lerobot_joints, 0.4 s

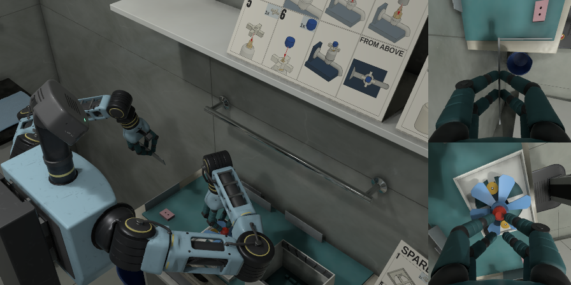R joints 65 41 -70 112 -106 100 83, 428 -133 110, 0 -1 -100, -96 29 0, 13, tips 18 -15 130, 19 15 130, -19 12 130, -19 -13 130. L joints 55 63 -49 129 67 -95 56, 448 234 181, 33 -1 -94, -94 1 -33, 0, tips 19 6 131, 19 -7 130, -19 -6 130, -19 7 130. Torso joints 684. Camera -334 -983 1264, 53 60 -60, 72 -69 -5
{"right_j1.pos": 65.4, "right_j2.pos": 41.0, "right_j3.pos": -69.9, "right_j4.pos": 111.6, "right_j5.pos": -106.2, "right_j6.pos": 99.9, "right_j7.pos": 82.9, "right_grip.pos": 12, "right_thumb_x.pos": 17.8, "right_thumb_y.pos": -14.6, "right_thumb_z.pos": 130.0, "right_index_x.pos": 18.6, "right_index_y.pos": 14.6, "right_index_z.pos": 130.2, "right_middle_x.pos": -18.6, "right_middle_y.pos": 12.4, "right_middle_z.pos": 129.9, "right_ring_x.pos": -18.6, "right_ring_y.pos": -12.6, "right_ring_z.pos": 130.0, "left_j1.pos": 55.4, "left_j2.pos": 63.5, "left_j3.pos": -49.1, "left_j4.pos": 128.9, "left_j5.pos": 67.5, "left_j6.pos": -95.5, "left_j7.pos": 55.6, "left_grip.pos": 0, "left_thumb_x.pos": 18.5, "left_thumb_y.pos": 6.0, "left_thumb_z.pos": 130.7, "left_index_x.pos": 18.6, "left_index_y.pos": -7.3, "left_index_z.pos": 130.2, "left_middle_x.pos": -18.6, "left_middle_y.pos": -6.5, "left_middle_z.pos": 130.2, "left_ring_x.pos": -18.6, "left_ring_y.pos": 6.7, "left_ring_z.pos": 130.2, "t1.pos": 684.0}

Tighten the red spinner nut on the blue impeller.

{"right_j1.pos": 67.2, "right_j2.pos": 42.9, "right_j3.pos": -72.7, "right_j4.pos": 115.0, "right_j5.pos": -104.8, "right_j6.pos": 98.2, "right_j7.pos": 42.8, "right_grip.pos": 15, "right_thumb_x.pos": 18.3, "right_thumb_y.pos": -15.4, "right_thumb_z.pos": 130.8, "right_index_x.pos": 18.6, "right_index_y.pos": 16.0, "right_index_z.pos": 131.2, "right_middle_x.pos": -18.6, "right_middle_y.pos": 15.9, "right_middle_z.pos": 130.7, "right_ring_x.pos": -18.6, "right_ring_y.pos": -15.5, "right_ring_z.pos": 130.9, "left_j1.pos": 55.3, "left_j2.pos": 63.6, "left_j3.pos": -49.1, "left_j4.pos": 128.9, "left_j5.pos": 67.4, "left_j6.pos": -95.3, "left_j7.pos": 55.5, "left_grip.pos": 0, "left_thumb_x.pos": 18.5, "left_thumb_y.pos": -5.2, "left_thumb_z.pos": 125.5, "left_index_x.pos": 18.6, "left_index_y.pos": 13.9, "left_index_z.pos": 118.0, "left_middle_x.pos": -18.6, "left_middle_y.pos": 16.6, "left_middle_z.pos": 116.2, "left_ring_x.pos": -18.6, "left_ring_y.pos": -16.5, "left_ring_z.pos": 117.0, "t1.pos": 684.1}
